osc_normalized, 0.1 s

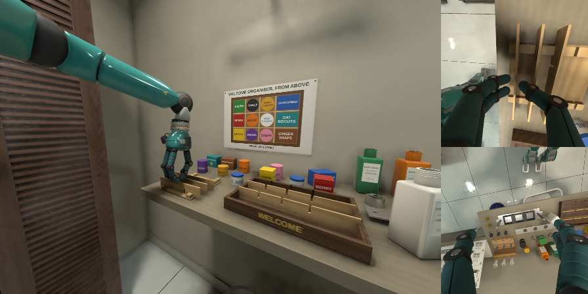R 476 -305 427, 0 1 -100, 0 100 1, 126, tips 0 -75 146, 12 74 147, -12 74 147. L 441 460 56, -10 -1 -100, 99 13 -10, 13, tips 0 15 146, 12 -14 146, -12 -14 146. Base. Head 40 8. Camera 178 60 219, 76 64 -14, 64 -77 0

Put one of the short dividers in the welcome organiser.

[0.000, 0.000, 0.000, 0.000, 0.000, 0.000, -1.00, 0.000, 0.000, 0.000, 0.000, 0.000, 0.000, 0.000, 0.000, 0.000, 0.000, -0.003, -0.022, 0.000, 0.004, 0.013, 0.79, 0.000, 0.000, 0.000, 0.000, 0.000, 0.000, 0.000, 0.000, 0.000, 0.000, 0.000, 0.000, 0.000, 0.000]
